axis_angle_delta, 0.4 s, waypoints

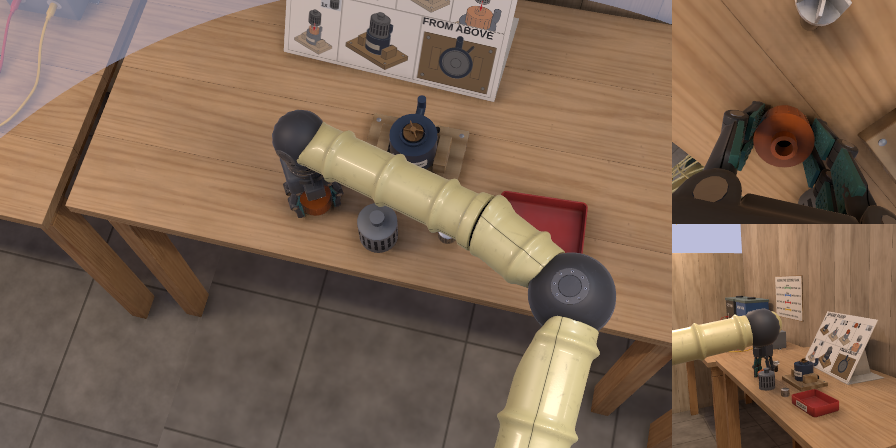R 623 354 21, 0 0 -100, 75 -67 0, 56. Camera 148 -124 1507, 28 26 -92, 52 -85 -8

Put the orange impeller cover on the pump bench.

position: 0.0 0.0 0.0; gripper: 7.5
